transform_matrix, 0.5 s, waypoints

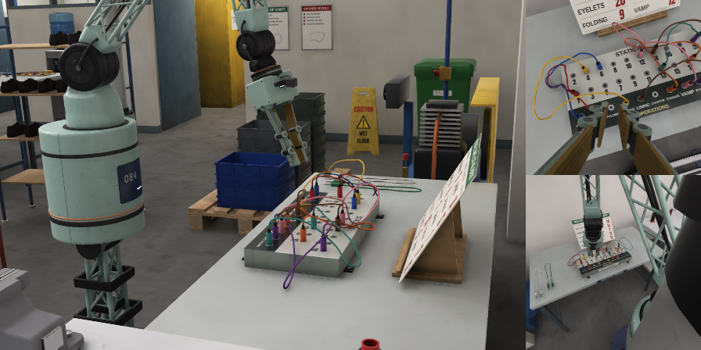R 641 84 197, 35 -4 -94, -40 -91 -11, 21. Base. Camera 1190 -1620 633, -35 90 -26, 94 35 -4
matrix: 0.847 -0.399 0.351 0.641 -0.411 -0.911 -0.043 0.084 0.337 -0.107 -0.936 0.197; gripper: 0.021
base: 0.000 0.000 0.000

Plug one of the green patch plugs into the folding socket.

matrix: 0.921 -0.357 -0.158 0.667 -0.320 -0.922 0.219 0.278 -0.224 -0.151 -0.963 0.190; gripper: 0.066
